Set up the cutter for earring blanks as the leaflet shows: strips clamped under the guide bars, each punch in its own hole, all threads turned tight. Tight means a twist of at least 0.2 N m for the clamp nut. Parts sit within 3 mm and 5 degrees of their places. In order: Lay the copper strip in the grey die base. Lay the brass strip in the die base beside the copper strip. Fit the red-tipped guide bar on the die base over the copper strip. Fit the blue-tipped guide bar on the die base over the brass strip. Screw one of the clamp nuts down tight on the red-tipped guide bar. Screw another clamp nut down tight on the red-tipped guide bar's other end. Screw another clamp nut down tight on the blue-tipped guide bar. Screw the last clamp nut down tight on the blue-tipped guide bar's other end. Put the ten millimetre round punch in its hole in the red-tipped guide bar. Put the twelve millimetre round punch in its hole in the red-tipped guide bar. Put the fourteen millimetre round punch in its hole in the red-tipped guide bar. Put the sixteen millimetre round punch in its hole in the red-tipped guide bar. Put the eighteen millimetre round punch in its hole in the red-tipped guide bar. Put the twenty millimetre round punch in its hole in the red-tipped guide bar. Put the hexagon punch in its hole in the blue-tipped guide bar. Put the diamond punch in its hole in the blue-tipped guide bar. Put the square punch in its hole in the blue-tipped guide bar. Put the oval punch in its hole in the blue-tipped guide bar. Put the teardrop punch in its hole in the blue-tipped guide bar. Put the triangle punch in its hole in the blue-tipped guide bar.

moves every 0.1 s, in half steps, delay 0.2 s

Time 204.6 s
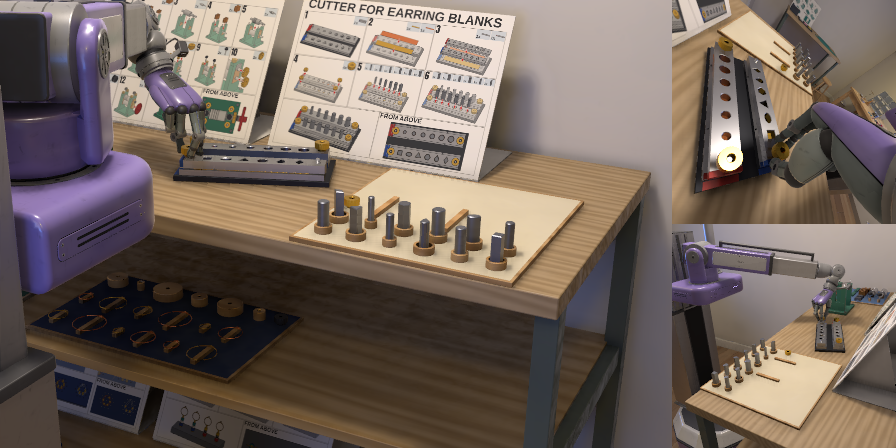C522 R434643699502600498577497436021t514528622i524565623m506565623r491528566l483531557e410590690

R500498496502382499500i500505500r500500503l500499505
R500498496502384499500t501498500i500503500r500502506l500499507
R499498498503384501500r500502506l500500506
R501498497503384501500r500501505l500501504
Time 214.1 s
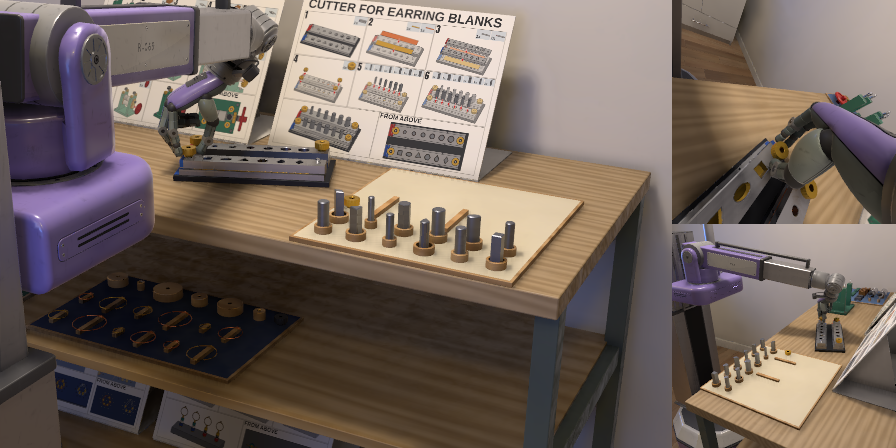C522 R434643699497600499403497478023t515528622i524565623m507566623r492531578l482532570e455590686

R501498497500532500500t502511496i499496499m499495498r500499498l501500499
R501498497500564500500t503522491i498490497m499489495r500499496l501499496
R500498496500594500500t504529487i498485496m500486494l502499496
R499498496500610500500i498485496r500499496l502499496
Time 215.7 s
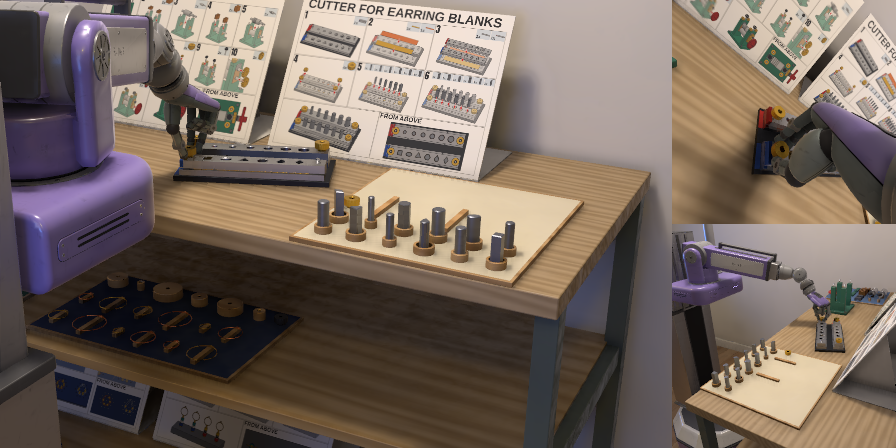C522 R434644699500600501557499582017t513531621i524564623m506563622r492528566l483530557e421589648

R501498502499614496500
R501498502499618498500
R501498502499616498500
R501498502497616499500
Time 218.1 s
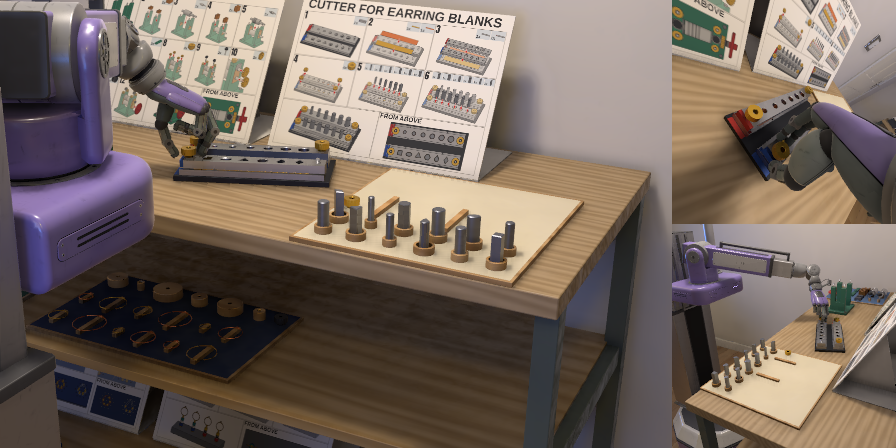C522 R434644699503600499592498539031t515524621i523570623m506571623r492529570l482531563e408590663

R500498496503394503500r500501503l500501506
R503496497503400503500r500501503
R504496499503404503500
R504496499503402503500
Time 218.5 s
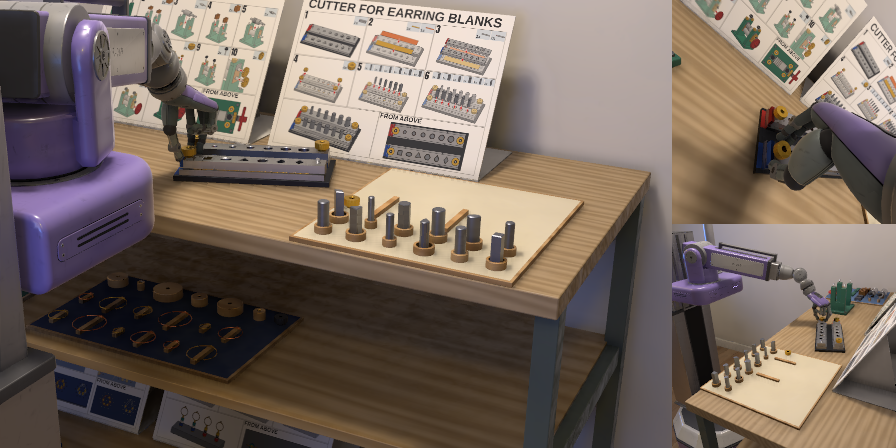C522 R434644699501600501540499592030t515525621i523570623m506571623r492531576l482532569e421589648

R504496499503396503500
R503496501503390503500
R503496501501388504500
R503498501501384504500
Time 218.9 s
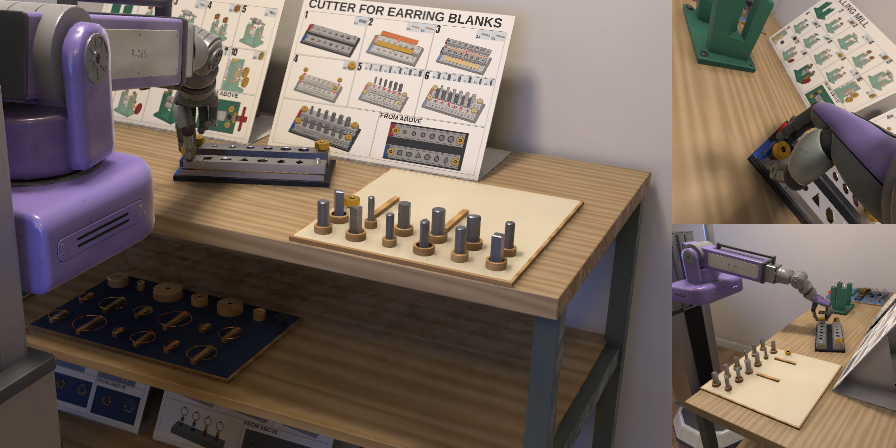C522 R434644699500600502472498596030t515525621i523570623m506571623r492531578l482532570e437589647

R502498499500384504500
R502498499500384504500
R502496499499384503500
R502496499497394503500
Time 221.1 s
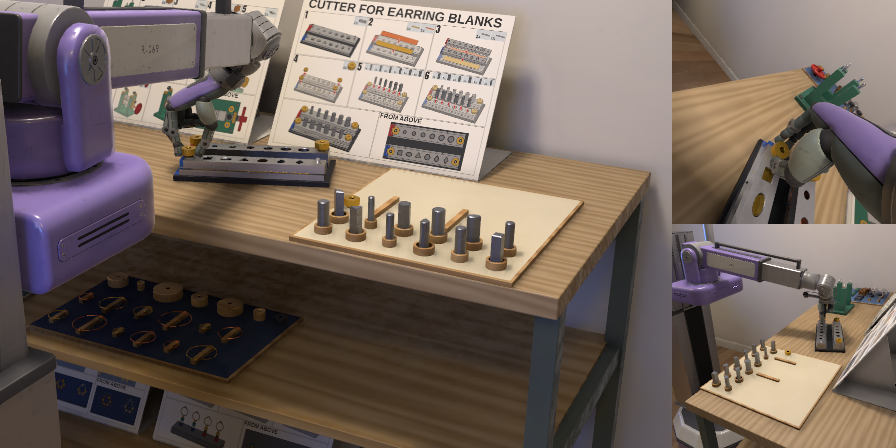C522 R434644699497600500403497523017t515530621i524563623m506563622r492531575l483531567e456590676

R499498498502616499500r500499496l501499496
R501498497502612499500t506529487i497486496r500499496l500500497
R500498496502608499500r500499496l500500498
R499498496501604497500t506528488r500499496l500500498
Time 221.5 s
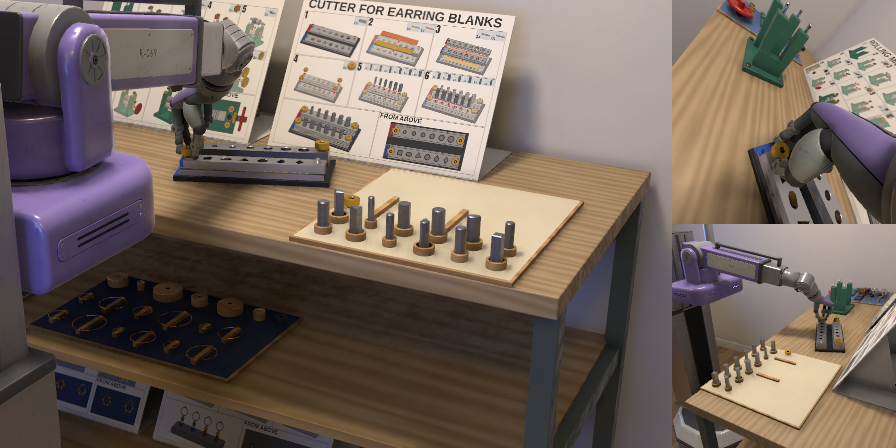C522 R434644699498600502450497587017t514530622i525562623m505562622r492529571l484530561e447590655

R499498496501600497500i497486496m500488495r500499496l500501498
R499498496501596497500
R497498499501596497500t505526489i497486496r500500497l500501499
R499498498500598496500t505525489i497486496
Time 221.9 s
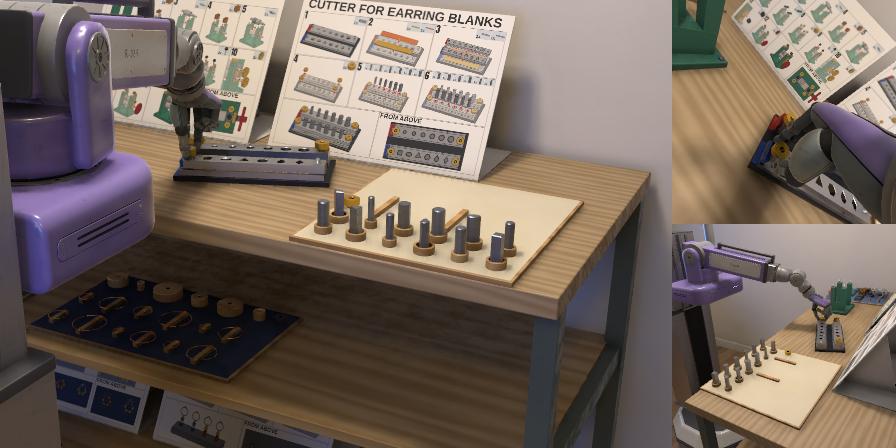C522 R434644699499600502520498598017t514530622i525562623m505562622r492528566l483530558e430589646

R500498500500604496500r500501498
R500498500499612496500r500501498l501500500
R500498500499616498500t505527488i497484495m501487494
R500498500499616498500
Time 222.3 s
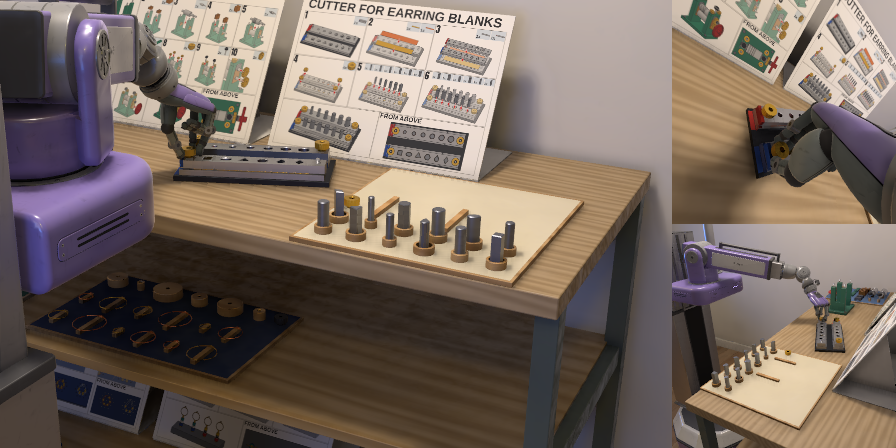C522 R434644699502600502578497562017t515531621i524563623m505562622r492528565l483531557e415589651

R500498500497616499500t505528487r499500498
R501498502497618499500i496484495
R501498502497616499500
R501498502497612499500
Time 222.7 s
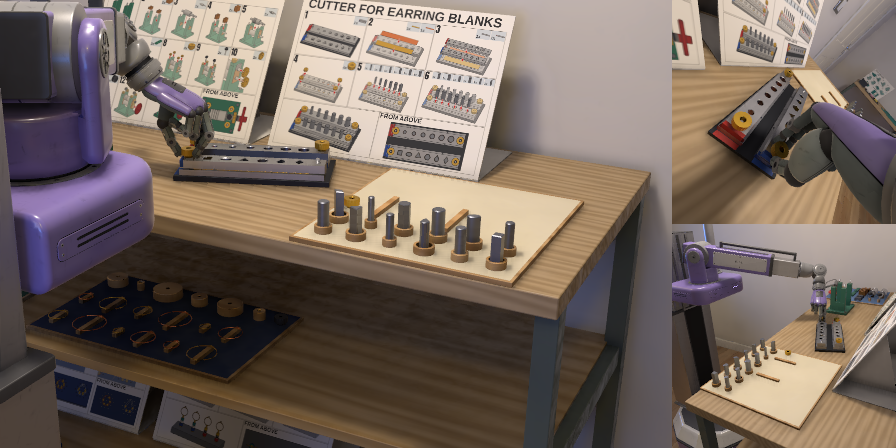C522 R434644699503600500599497486017t515531621i525563623m506562622r492529564l483531557e406590671

R502498499496590501500
R502498499496562501500
R502498499498534501500
hold
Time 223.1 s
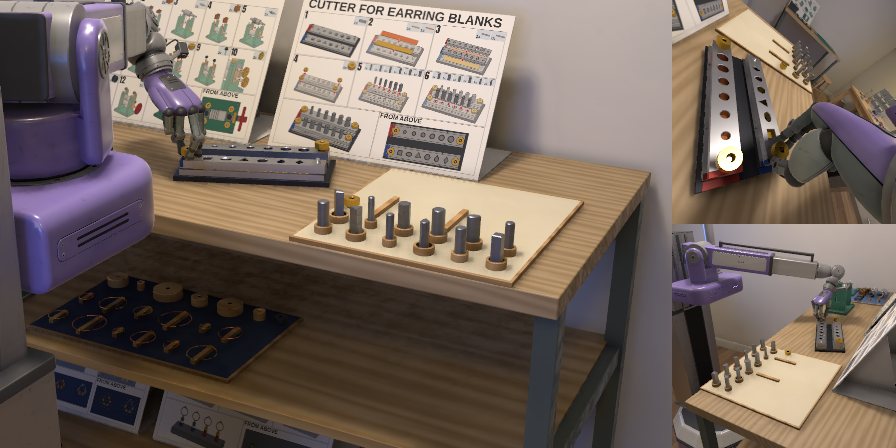C522 R434644699502600498567497426017t515530621i523563623m506563623r492529564l483531556e411591692

hold
hold
Rt503517494i499490498m499491497r500500499
R501498497500496500500t501503499i500498499m500499499r500500499l500500501
R501498497500484500500t500499500i500501500m500501500r499500500l499500500
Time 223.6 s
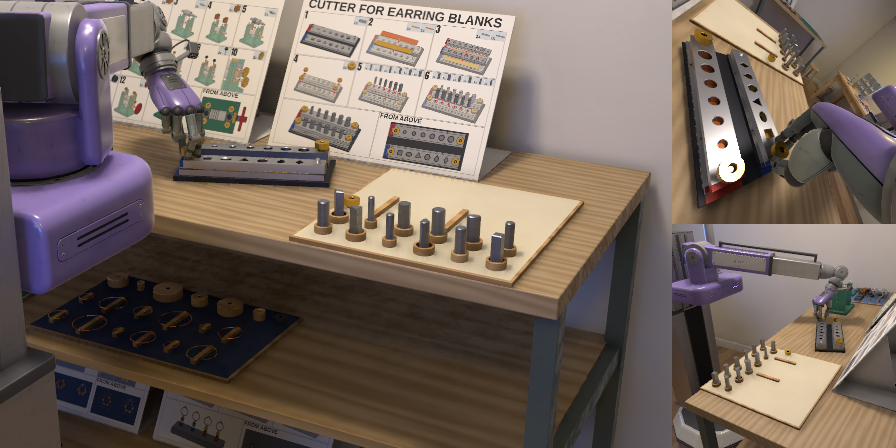C522 R434644699502600497560496420017t515530621i523564623m506563623r492529564l483531556e413591696

R501498497500466500500r499500500l501500500
R501498497500434500500t500500499i499501500m500501500r500500499l501500500
R499498498501406502500t500500499r501500500l501500500
R499498496500390500500t499497500i500504500m500504500
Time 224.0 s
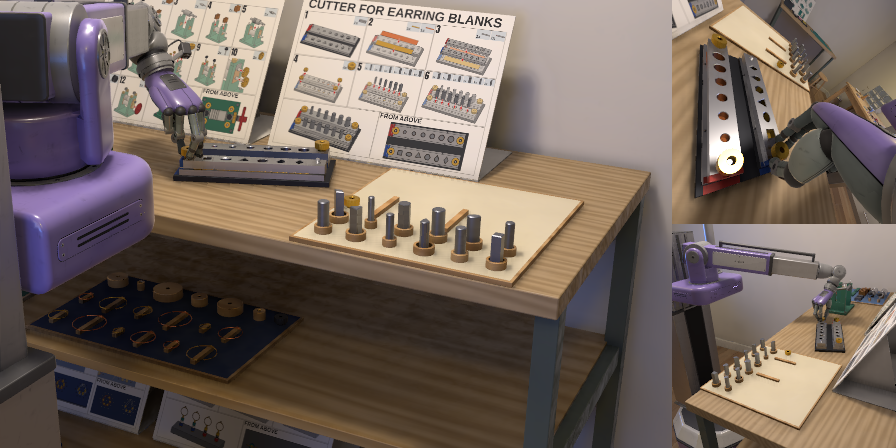C522 R434644699502600497572496431022t515528622i524565623m506565623r492528564l483531556e411591693

R500498496502386499500t499495500i500505500m501506500r500501505l500500506
R500498496502384499500t500497501r499501506l500500505
R500496496503384501500i500501500m500502500l500501509
R501496497503384501500r499502508l500500505
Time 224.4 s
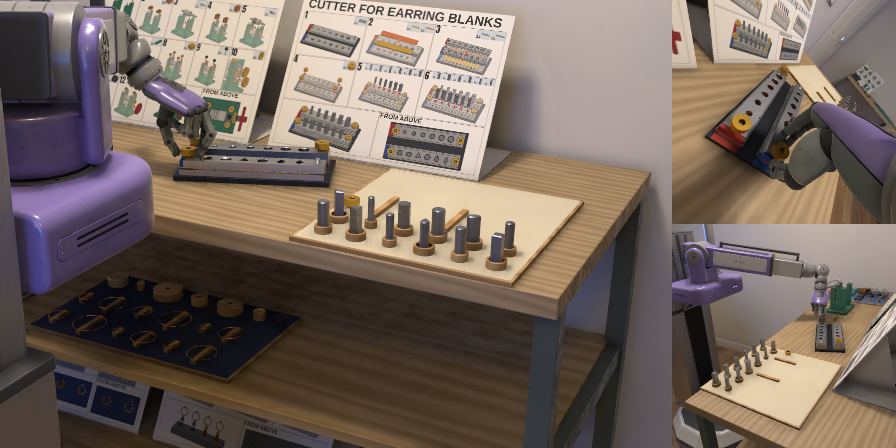C522 R434644699503600499600497499030t515525621i523569623m507570623r492529567l483531559e406590674

R501498497503386501500t500501500l500500503
R499498496503392501500m500499500r500501504l500500505
R500498496503394501500r500501503l500502506
R503498497503400503500
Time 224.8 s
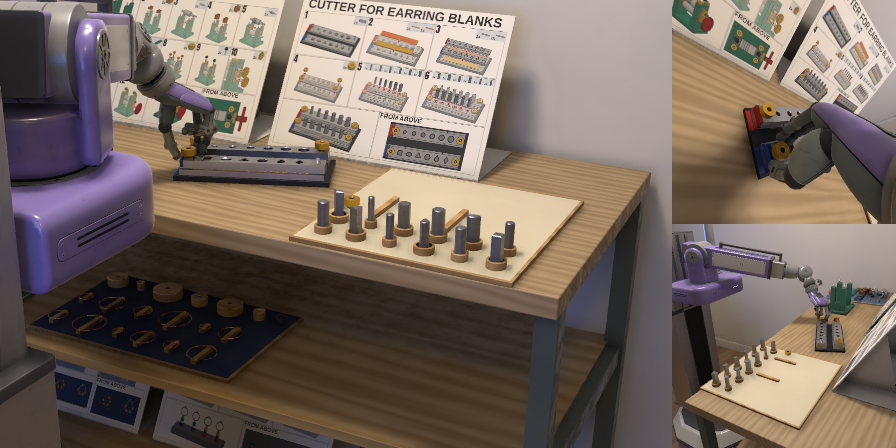C522 R434644699502600500570498571030t515525622i523570623m506571623r491531576l482531565e414589654

R506498498503402503500l500501502
R504496500503402503500l500500501
R504496500503396503500
R503496501503392503500
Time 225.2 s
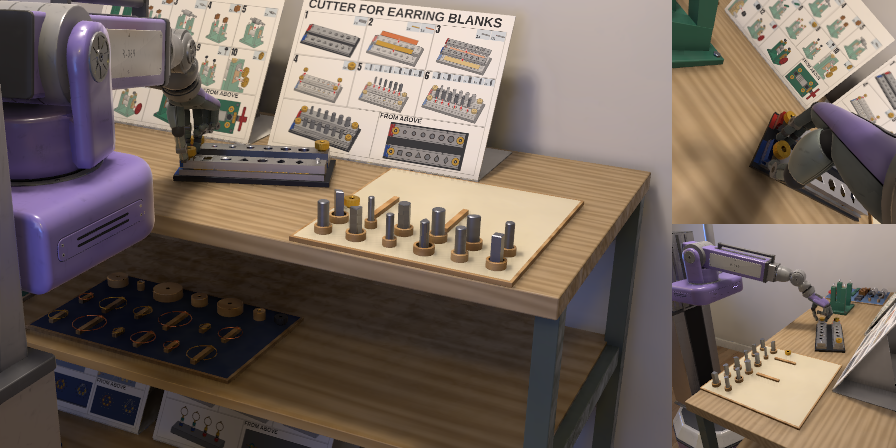C522 R434644699501600501508499600030t515525622i523570623m506570623r491532579l482532570e428589646

R503496501501388504500
R502496499500386504500
R502496499500384504500
R500496500500384504500
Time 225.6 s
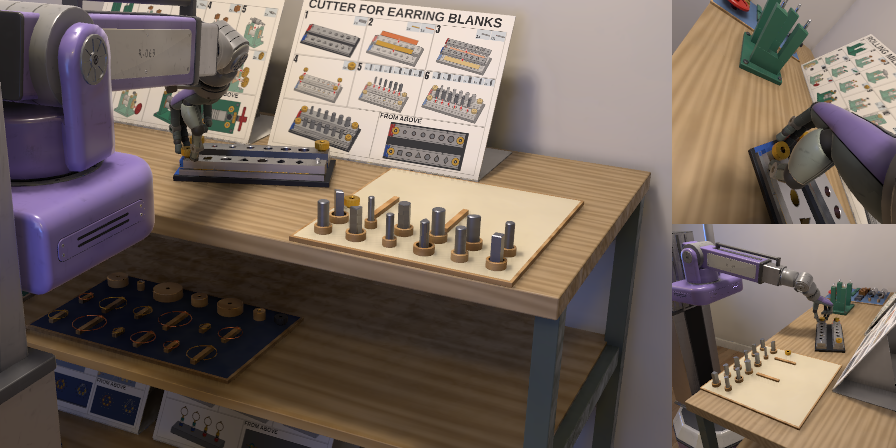C522 R434644699500600502437498578030t515525622i523570623m506570623r491532579l482532570e445589653

R503498501499386503500
R502498499499394503500
R502498499497418503500
R500496500496448501500
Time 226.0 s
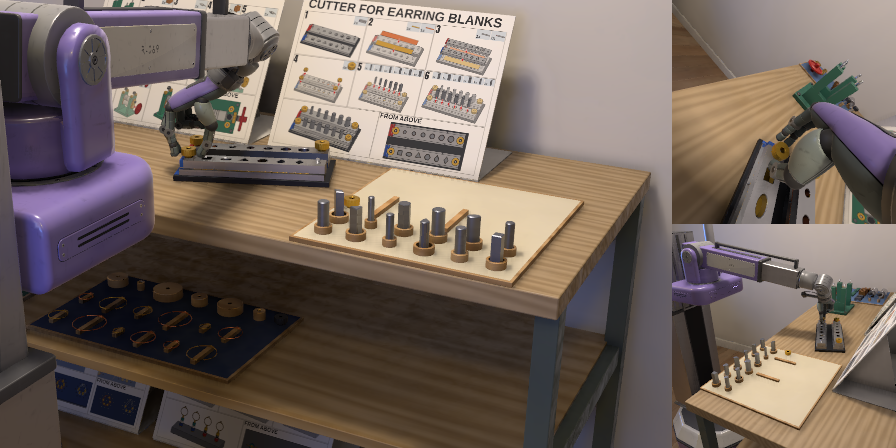C522 R434644699498600501401498510029t515525622i523570623m506570623r491532579l482532570e455590673

R500498500498476501500
R499498498498492501500
hold
R501498497
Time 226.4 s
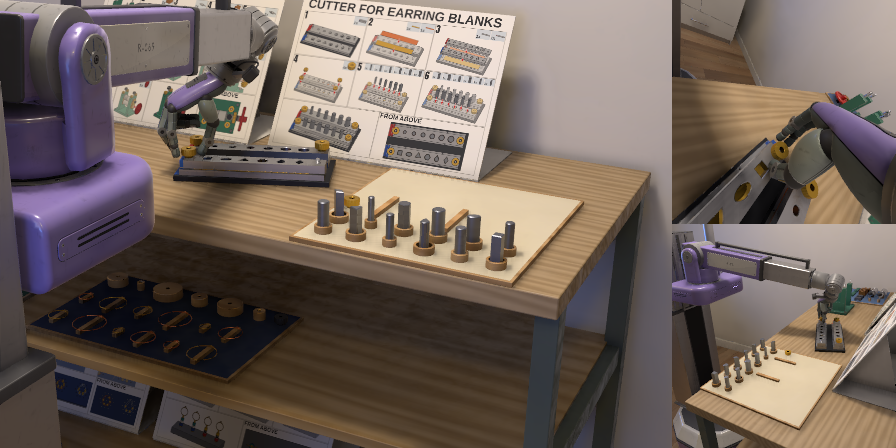C522 R434644699497600500403497478029t515525622i523570623m506570623r491532579l482532570e455590685

Ri500499500m500499500
Rt500504500i500495500m500496500
Rt500507500m500495500
R501498497500502500500t500505500i500494500m500495500
R501498497500504500500t500499500i500494499m500495500
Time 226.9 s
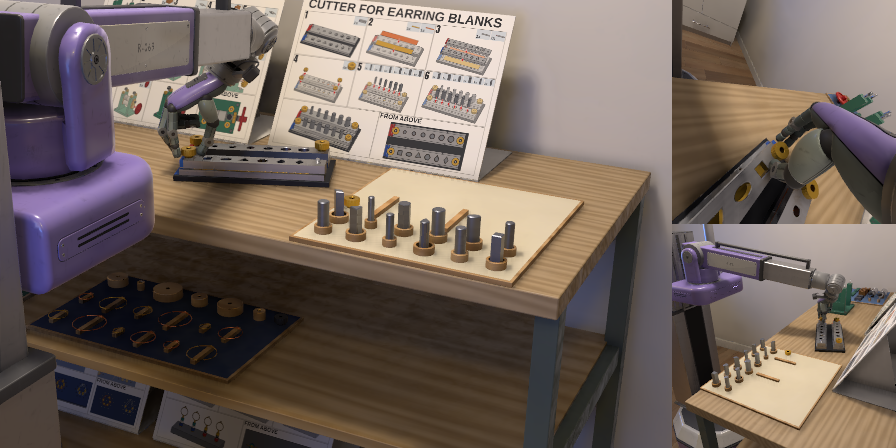C522 R434644699497600499403496478025t515527622i523567623m506567623r491532579l482532570e455591686

R499498498500512500500t500502500i500498500m500499500
R501498497500526500500t501514495i499494498m500494497r500499497l501500499
R501498497501554502500t503526490i498489497m499489495r500499496l501499496
R501498497503586501500t505531486i498485495m499486493r500499496
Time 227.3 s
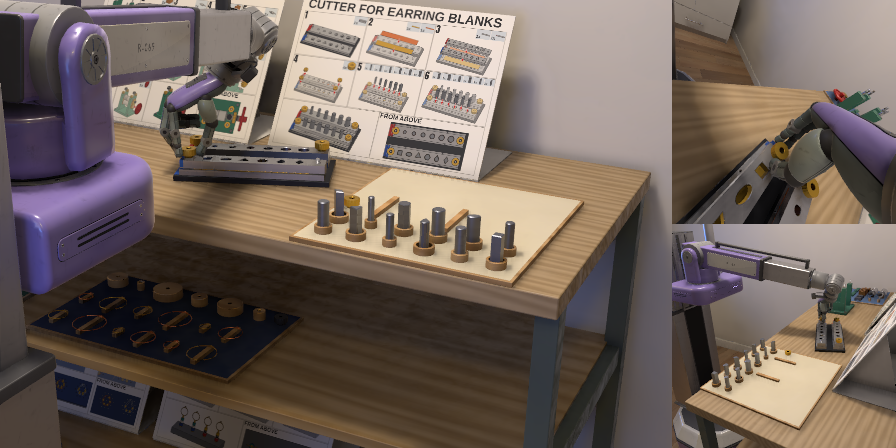C522 R434644699497600499401497483021t515528622i524564623m506564623r491532579l482532570e455591685

R500498496502606499500i498485496r500499496l502499496
R499498496500614500500t504529487i498484496r500499496l502500496
R499498496500618500500r500499496l501500496
R499498496502616499500r500499496l501499496
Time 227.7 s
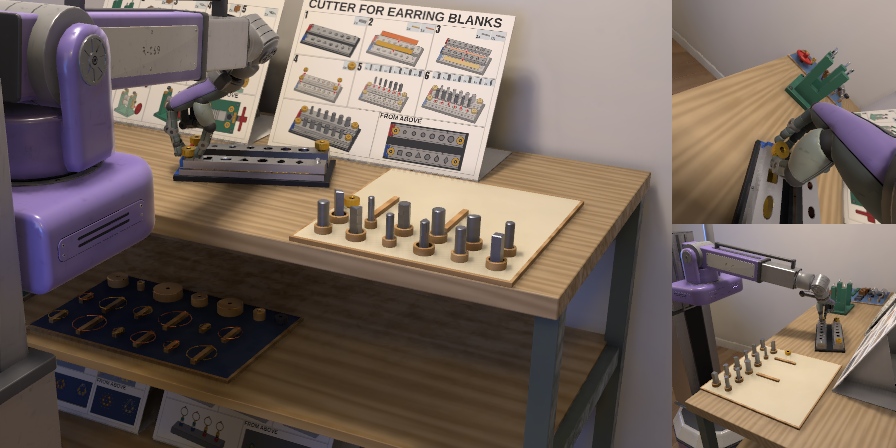C522 R434644699497600501409497542017t514531621i524563623m506563622r492530574l483531565e455590670

R499498496502612499500t506529487r500499496l500499496
R499498496501608497500r500499496
R499498496501604497500r500499496
R499498498501598497500r500499496l500501499
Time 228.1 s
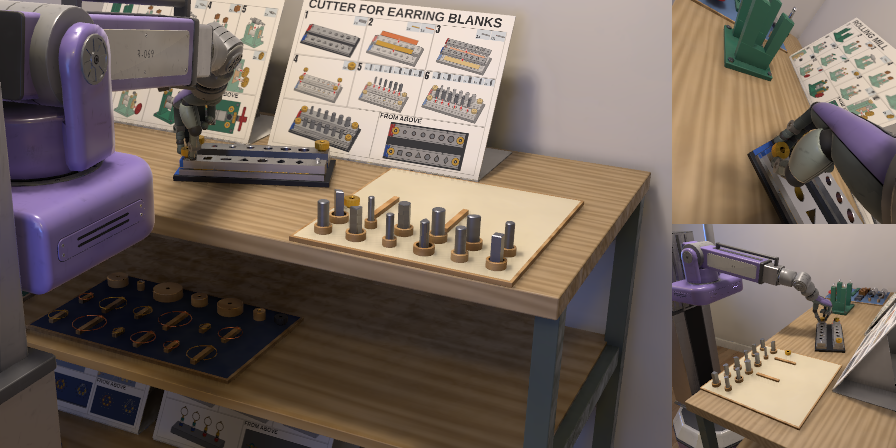C522 R434644699498600502467498594017t513531621i525563623m506563622r492529570l484530560e443590651

R499498498501598497500
R497498499501598497500r500500496l500501499
R499498498501600497500
R499498498500604496500
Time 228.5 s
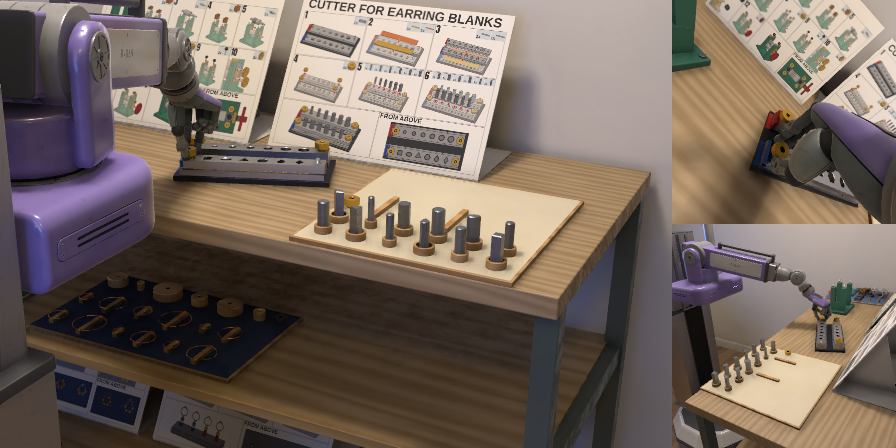C522 R434644699499600502535498594017t514531621i525563623m506564622r492528566l483531558e427589646

R500498500499612496500
R500498500499616496500
R500498500499616498500t507528487i496484495r500501498
R500498500497616499500
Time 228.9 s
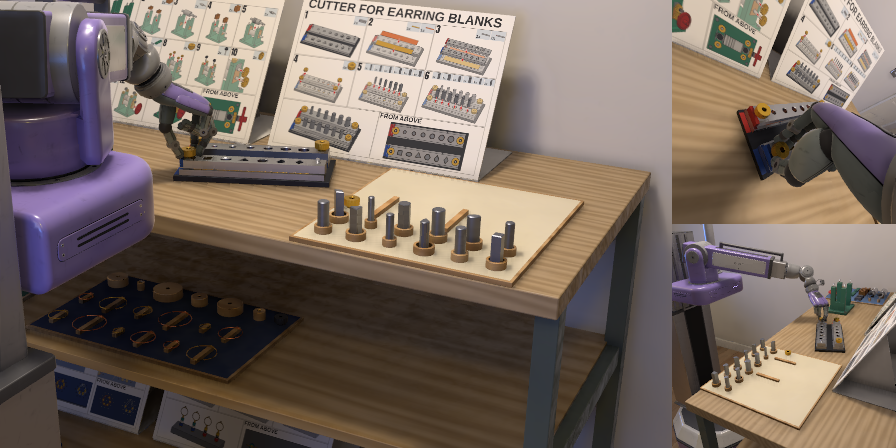C522 R434644699502600502589498545017t514531621i525563623m506564622r492528565l483531557e412590655

R502498499497616499500
R500498500496616500500
R502498499496614500500
R502496499496592500500
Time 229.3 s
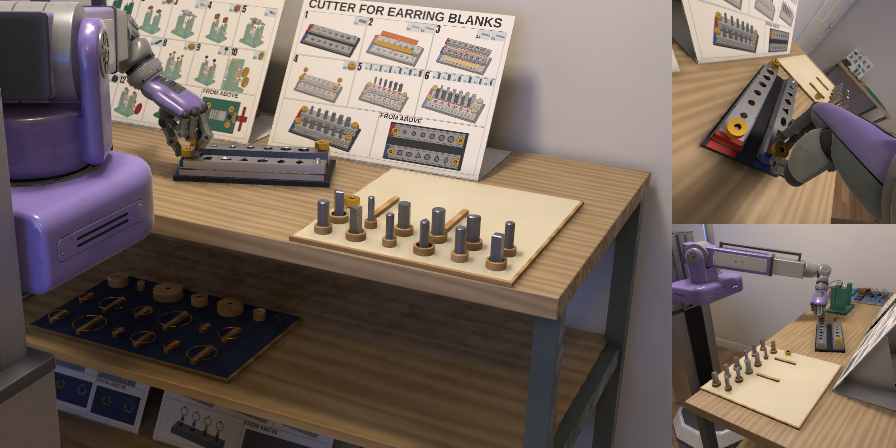C522 R434644699503600500594497467017t517531622i523564623m506563622r492529564l483531557e406590677

R502496499498562501500t503528487m500488495
R502496499498534501500
hold
hold
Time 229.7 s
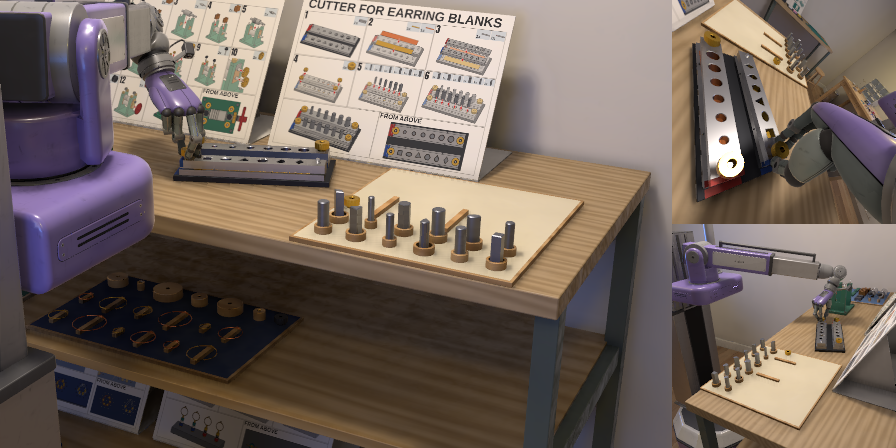C522 R434644699502600498562497422018t513530622i523563623m506563622r492529564l483531557e412591694

hold
R501498497t504518494i499490498m499492497
R501498497500496500500t501503499i500498499m500499499r500500499
R501498497500484500500t500499500i500501500m500501500r500499500
R501498497500466500500r499500500
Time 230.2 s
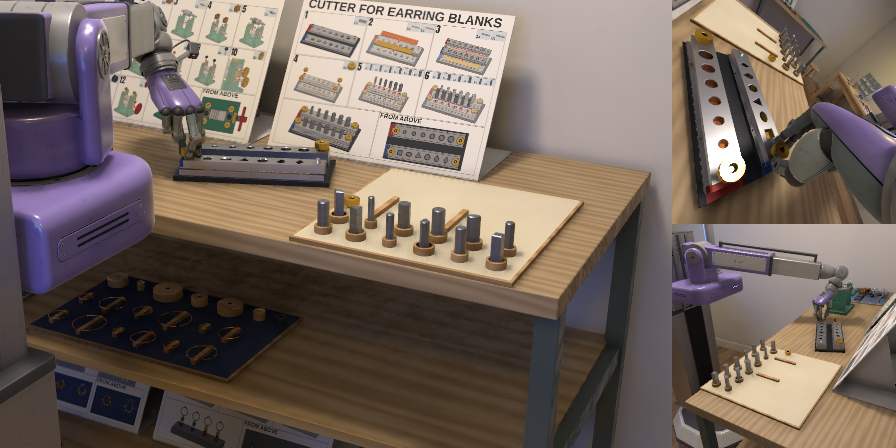C522 R434644699502600497560497420018t514531622i524563623m507564623r492529564l483531557e413591696

R501498497500434500500t500500499i499501500m500501500r500501500
R501498497500406500500t499500500i500501500m500501500r500501500
R499498496500390500500t499497500i500504500m500504500
R499498496502386499500t500495500i500505500m500506500r500500504l500501504
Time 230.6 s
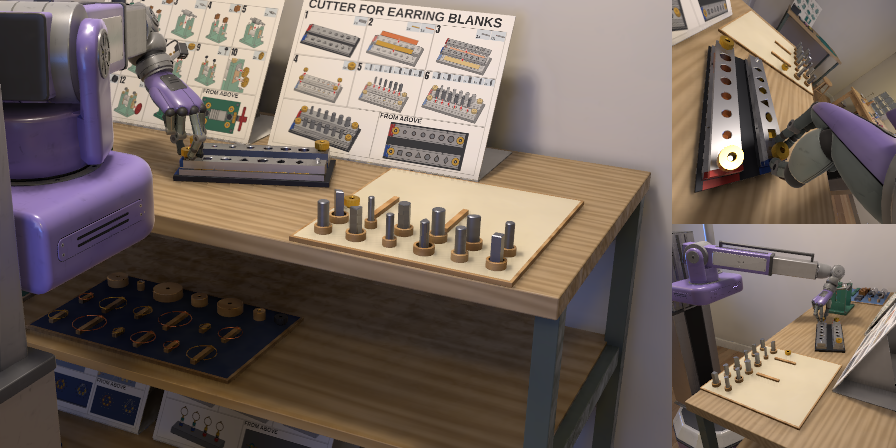C522 R434644699502600498577497437022t514528622i524565623m507566623r492529565l483531557e410591690

R499498496502384499500t501496500m500504500r499499506l500500508
R499496496502390499500t501499500m500501500r499499507l500500510
R501496497503414501500r499500505l500500505
R501498497503444501500r500501503
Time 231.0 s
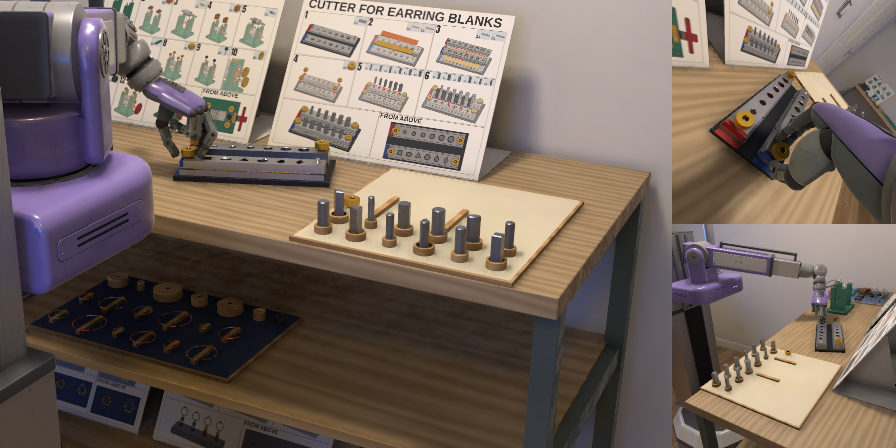C522 R434644699503600499600497509031t514524622i523570623m507571623r492529569l483531561e406590669

R501498497503470501500r500501502l500501502
Rr500501502
Rr500501502l500501502
Rr500501502l500501502
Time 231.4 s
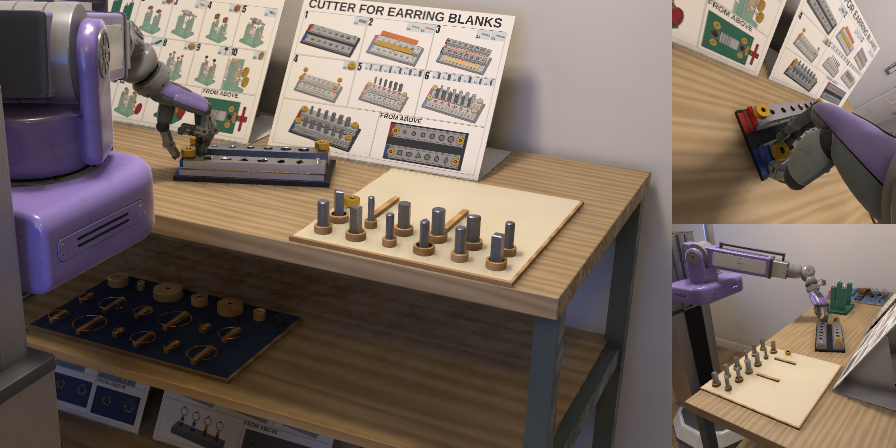C522 R434644699503600501586497552031t515524622i523570623m506570623r492529574l482531566e411589657

Rr500501502l500501502
Rt500503500i500494500m500497500l500500503
R502500499502502499500t500507500i500493500m500493500
Rt500510500i500492499
R502500499500502500500t500504500i500494499m500495500
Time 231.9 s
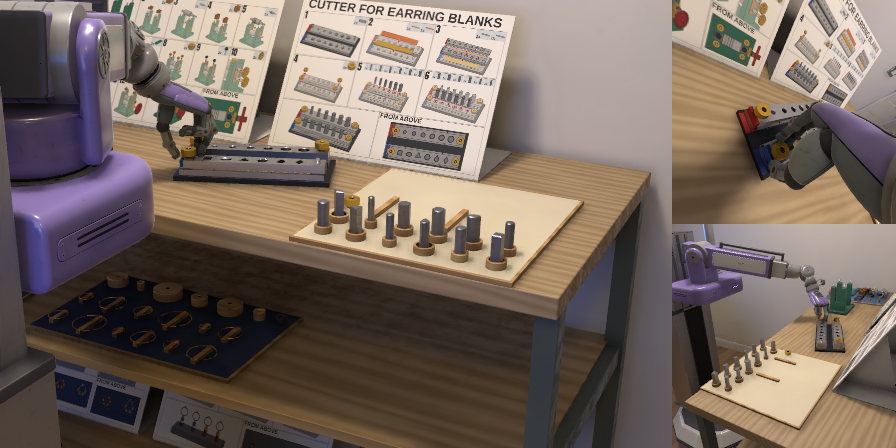C522 R434644699503600501585497552027t515526622i523567623m506569623r492531578l482532570e411589656

R501498497500502500500t501507498i499494499m500496499r500500499
R501498497500504500500t503525489i498486496m499487494r500499496l501500498
R501500497500506500500t506540477i496477492m499479489l501499496
R502498499500512500500t507543474i496475491m498477488r500499496l502499496
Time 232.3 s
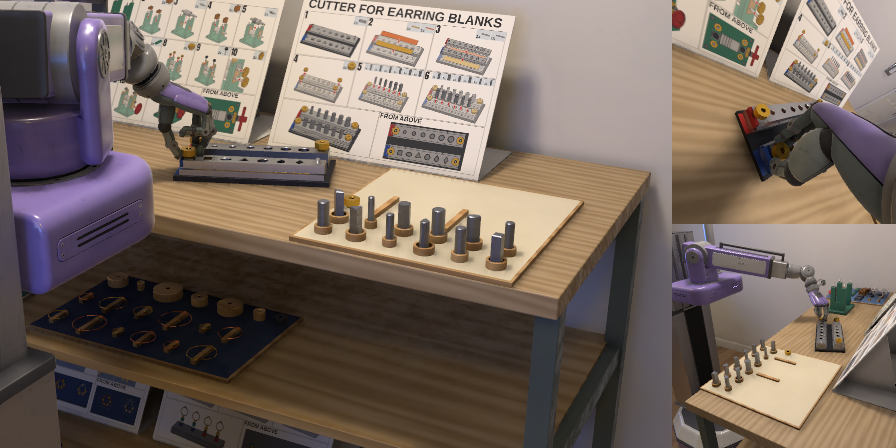C522 R434644699503600502586496551019t515529622i524563623m507565623r492531578l482532570e411590656

R502498499500528500500t507542474r500499496l502499496
R502498499500550500500t507542474r500499496l502500496
R502498499500566500500t507539478i496479493m494479490r500499496l501499496
R502498499500574500500t509535481i497482494m494481490r500499496l501499496
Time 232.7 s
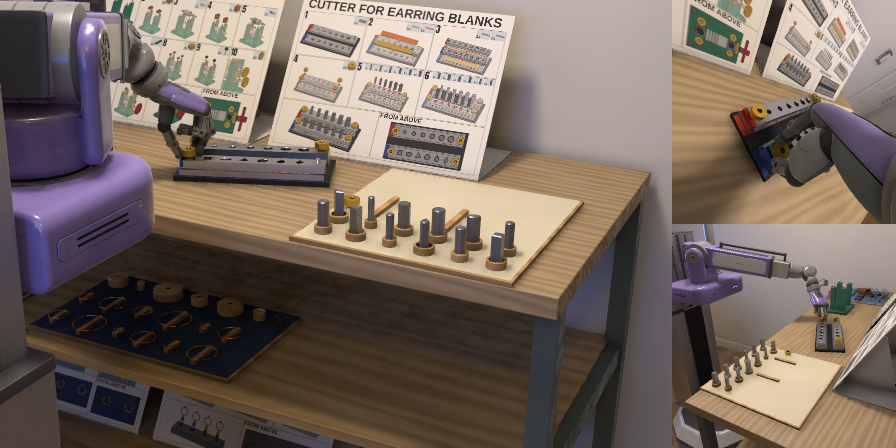C522 R434644699503600501592497538017t513531622i524562623m511564623r492530573l483531565e409590659

R501498497500574500500t509532484i497484495m494483492r500499496l500499496
R501498497500576500500t509528487i498487496m495485493r500499496
R501498497498574501500t508525489i497488497m496487494r500499496l500501498
R501498497498574501500t507523490r500500496
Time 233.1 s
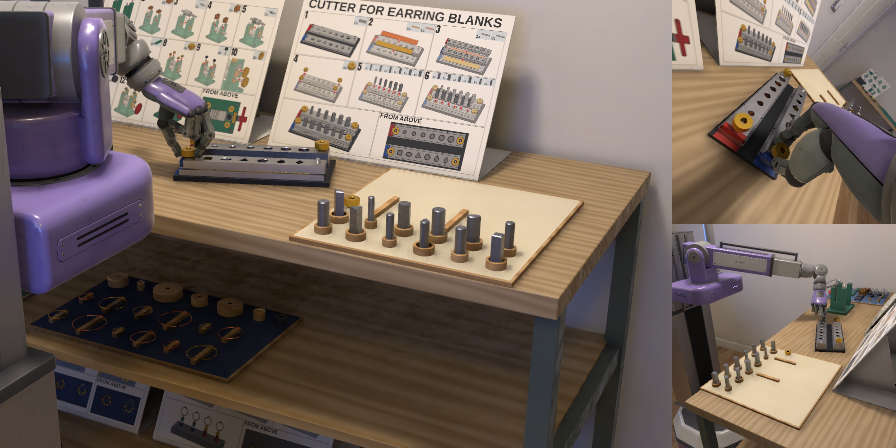C522 R434644699503600500599497487017t513531622i524562623m508565623r492529569l484530559e406590672

R504498499500574500500t507525489i498486496m499487494l500501499
R504498499500572500500m500488495r500500497
R503498497498564501500
R501498497498546501500t509528487i496486496m499486494r500501498
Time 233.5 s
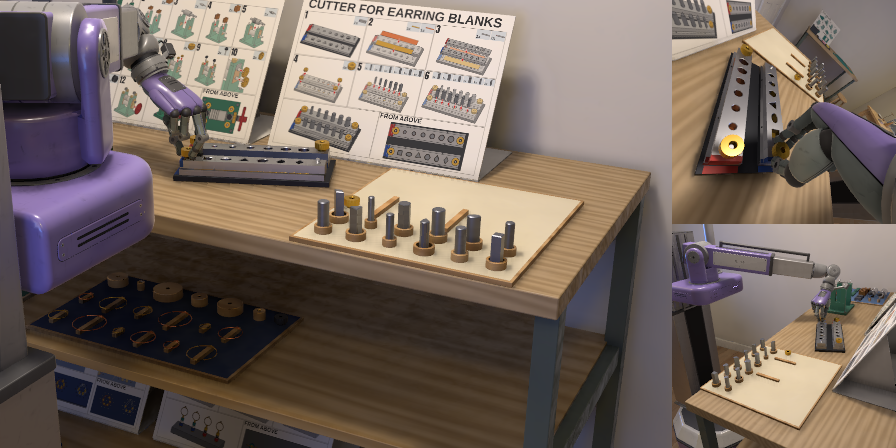C522 R434644699503600499580497440017t513531621i525562623m506564622r492528566l483531557e408591687

R501498497500528500500t510531485i496485495m499485493
Rt510532484i496483495m499484493r499501498
Rt511531485
hold
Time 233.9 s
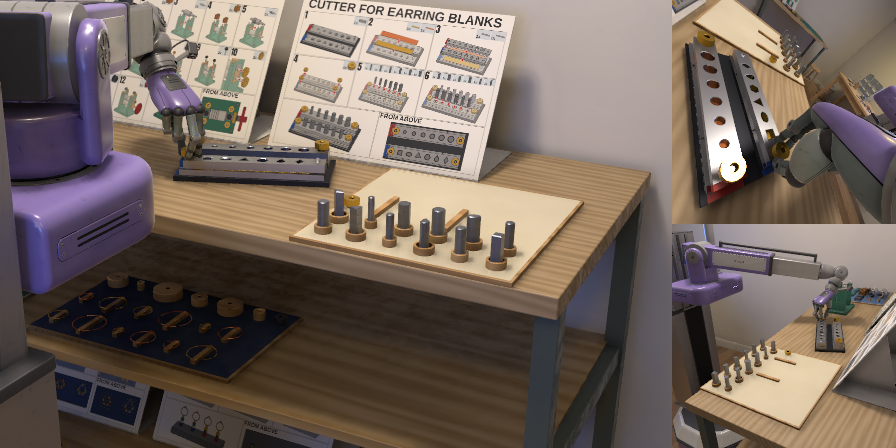C522 R434644700503600498560496420016t511531621i525562623m505564622r492529564l483531557e413591695

Rt512529486i496485496m500486494
R501498497t509522491i497489497m501490496r500500499
Rt503508498i499496499m500497499
R501498497501496502500t500500499i501500500m500501500r500501500l501500500
R501498497501490502500t500499500i500501500r499500500l501500500
R501498497500480500500i500501500m500501500r499500500l499500500
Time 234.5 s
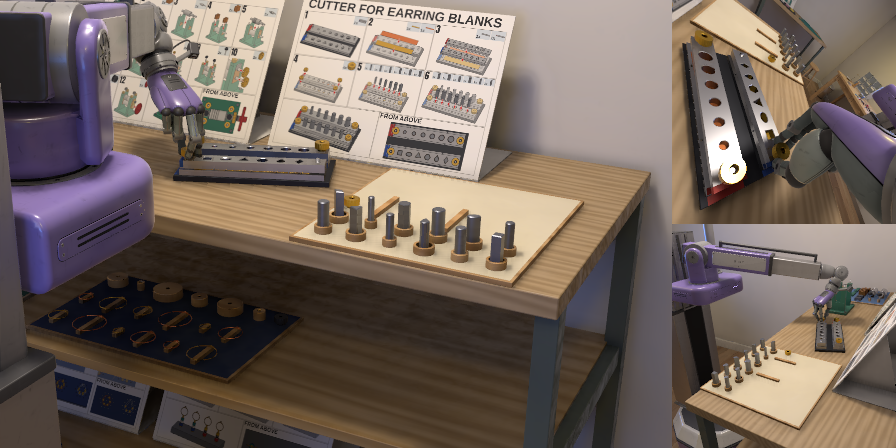C522 R435644699503600498560496420018t511530621i525561623m505564622r492529564l483531556e413591696

R499498498500456500500t501500500i499501500r500500499l499500500
R499498498500430500500t501498500i500503501m500503500l500500501
R499498496500416500500t502495500i500509500m500507500r500500503l501500502
R499498496502418499500t502496500i499509500m501507500r500499506l501500508
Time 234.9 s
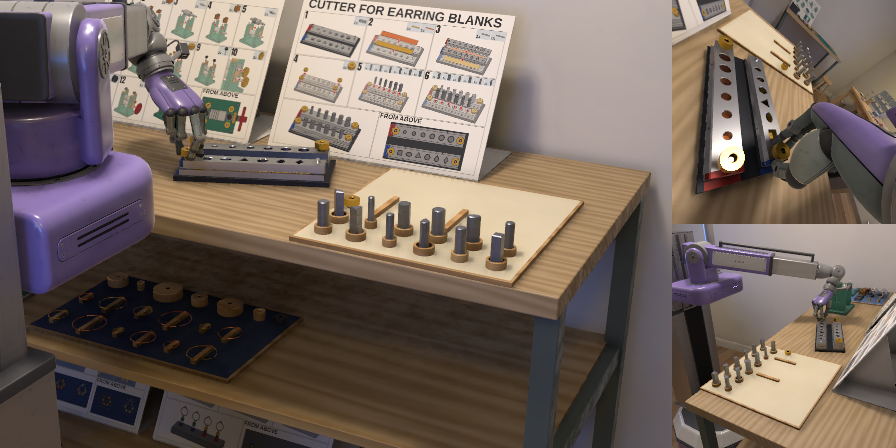C522 R434644700502600498576497435021t511528621i525564623m505566622r492529564l482531556e411591692

R501498497502438499500t502498500i499504499m501504500r500501509l501499508
R501498497501460497500t502501500i499500499m501500500l500501506
Rr499502505l500501504
R499498498502494499500m501498500
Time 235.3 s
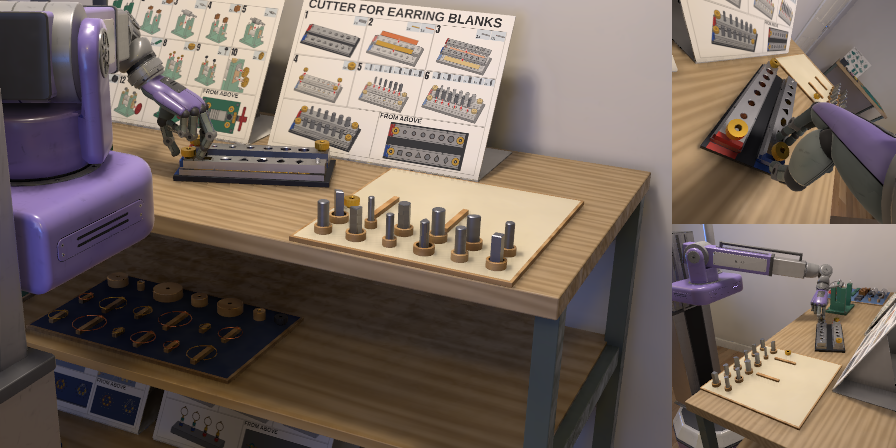C522 R434644699503600499598497478032t513524621i524571623m506572622r492529572l483530563e406590678

Rr500501503l500501502
Rl500501502
Rr500501502l500501504
Rt500502500i500498500m500498500l500501504
Rt500506500i500494500m500494500
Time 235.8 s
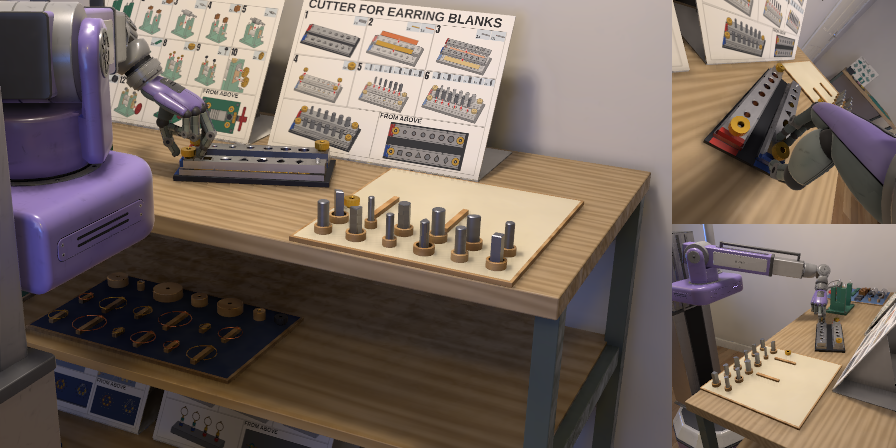C522 R434644699504600500599496483030t515525621i524570623m507570622r492531577l482532568e405591675

R501496497500502500500t500509501i500491500m500491501
Rt501504500i500499500m500498500r500499499
R501498497500504500500t502518493i499493498m499492496r500499496l500499498
Rt505534482i497484495m499484491l501499496
R502498499500504500500t506541475i497479492m499479489r500499496
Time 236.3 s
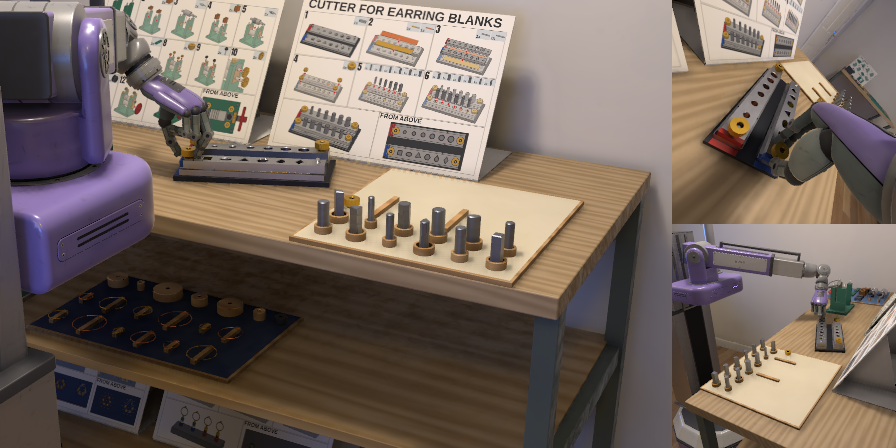C522 R434644699504600500598496482021t515529623i524565623m507565624r491532579l482532570e405590676

R504498499500506500500i497479492r500499496l502500496
R504496499500516500500t507542474i497477491m497477488r500499496l501500496
R502496499500530500500i496478492r500499496
R502496499500542500500i495479493m495477489r500499496l501499496
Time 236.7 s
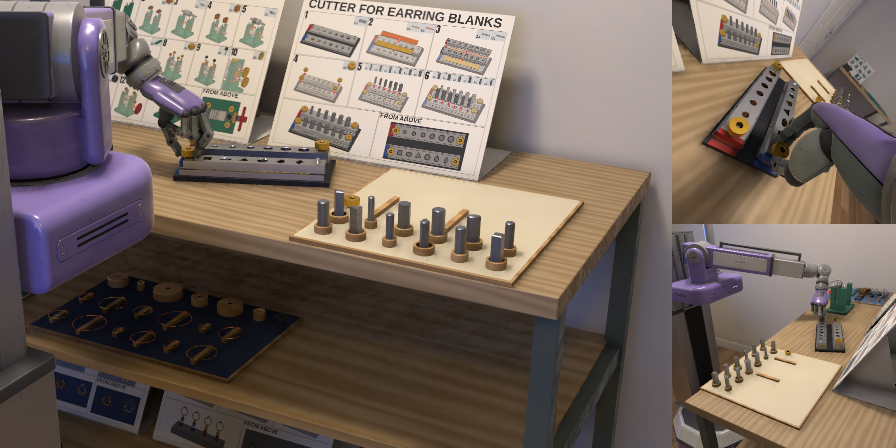C522 R434644699504600500598496479017t515531621i524563622m510564622r491531574l483531566e405591677

R504496499500548500500t508541475i495480493r500499496l501500496
R503498497499550503500t510540477i497480493m498478489r500499496l501500496
R502498495499550503500t512538478i497482493m501480490r500499496l500500497
R502496495500550500500t513536480i496483494m502482491r500500496
